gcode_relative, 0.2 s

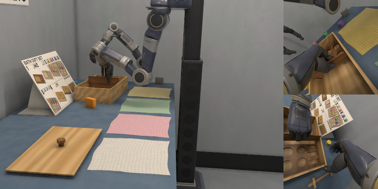R 463 -155 188, 1 0 -100, 72 70 0, 64, tips 15 7 124, 21 86 126, 4 87 125, -12 87 121, -28 89 109. L 374 -5 94, -1 -5 -100, 15 99 -5, 0, tips 16 -37 124, 21 -52 126, 4 -53 125, -12 -52 120, -27 -52 109. Base. Camera 34 1750 475, 8 -96 -26, -100 -8 2

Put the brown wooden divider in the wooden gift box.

T2 G91 G1 X-0.3 Y0.6 Z-7.0 A0.0 B0.0 C0.0 S0.6
